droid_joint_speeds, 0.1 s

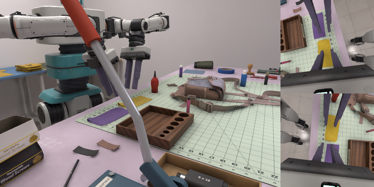R joints 87 40 -86 101 -84 74 -39, 474 -84 69, 4 34 -94, 99 14 9, 30. L joints 96 32 -97 106 -89 64 -9, 460 21 70, 14 -33 -93, -99 -13 -10, 30. Torso joints 387. Base. Camera 1060 -542 291, -66 69 -30, 72 70 0

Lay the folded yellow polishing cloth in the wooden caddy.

[-0.01, -0.48, -0.01, -0.40, 0.18, 0.15, 0.13, 0.77, -0.07, 0.33, 0.05, -0.10, 0.39, 0.18, -0.48, 0.77, 0.004, 0.000, 0.000, 0.00]
